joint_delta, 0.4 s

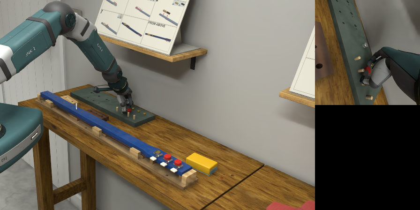R joints -75 59 79 3 -22, 240 672 893, 24 1 -97, -4 100 0, 8, tips 18 30 107, 18 63 108, 7 44 66. Torso joints 709. Base. Camera 692 -701 1547, -21 89 -39, 97 25 5

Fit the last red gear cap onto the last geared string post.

R536424613463499492t500503498i501494498m500500498 B500500500
